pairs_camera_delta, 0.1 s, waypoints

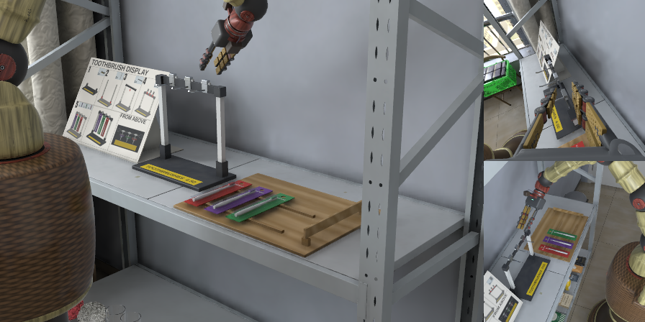R -83 -268 1944, -38 41 83, 90 -4 44, 35. Base. Camera 707, -2 -95 -32

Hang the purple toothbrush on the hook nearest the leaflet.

position x=+3 y=+6 z=-6 rotation rx=-0.7 ry=+7.3 rz=+6.5 grip=+1 | base forward=+1 left=+1 turn_left=+0.0
